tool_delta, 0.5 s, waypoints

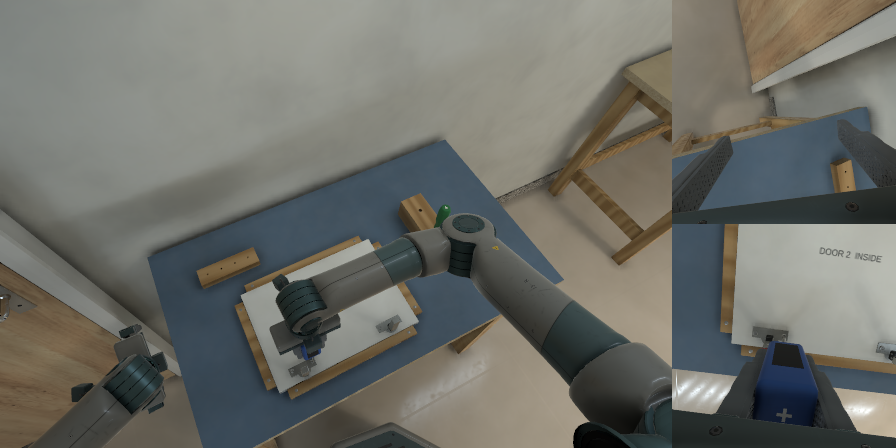R -52 923 241, 0 100 -1, 90 0 43, 42. L -401 911 210, -34 88 34, -37 -46 81, 128. Base. Camera 1086, 1 85 52, 100 -1 0

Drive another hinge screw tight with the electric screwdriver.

R501500508501501500490 L500501500500500500501 B500500500
